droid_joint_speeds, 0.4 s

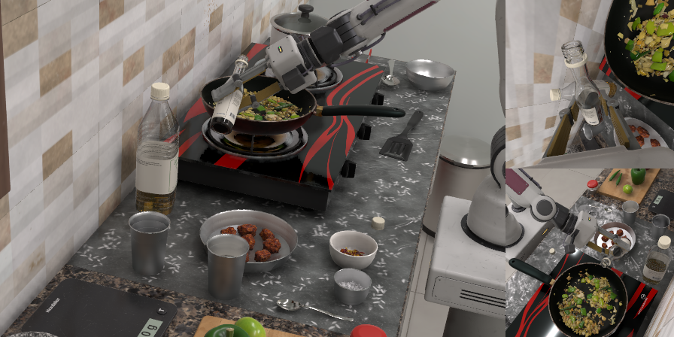R joints -1 9 122 105 14 -46, 609 78 235, 77 25 -59, -41 -51 -75, 44. Camera 175 1594 917, 21 -86 -47, -96 -28 9

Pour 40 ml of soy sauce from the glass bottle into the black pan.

[0.30, 0.08, 0.12, 0.39, 0.44, -0.03, 0.79]
